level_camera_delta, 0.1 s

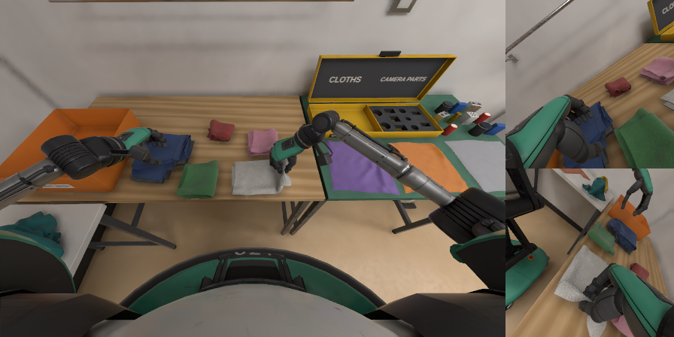R 102 500 318, 10 100 -1, -100 10 0, 4, tips 19 32 125, 21 51 126, 4 51 126, -13 47 121, -27 49 109. L -286 410 322, 10 97 20, -2 21 -98, 46, tips 15 -16 124, 21 -77 125, 4 -78 125, -12 -78 121, -27 -80 109. Base. Head 0 54. Camera 572, 0 84 54, 100 0 0

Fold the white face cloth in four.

R495497500500500499496t499529488i498483493m501493496r500500501l500499500 L500500500500500500499t500500500i500500500m500500500r500500500l500500500
